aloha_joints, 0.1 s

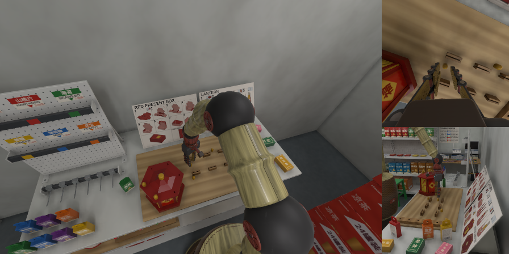R joints -14 19 39 91 0 31 -21, 556 129 73, 0 0 -100, 57 -82 0, 29. Torso joints 256. Camera 57 185 945, 66 -7 -75, -11 -99 0
[-0.238, 0.330, 0.672, 1.586, 0.005, 0.549, -0.371, 0.22, 0.256]

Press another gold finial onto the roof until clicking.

[-0.239, 0.332, 0.677, 1.586, 0.004, 0.538, -0.370, 0.22, 0.256]
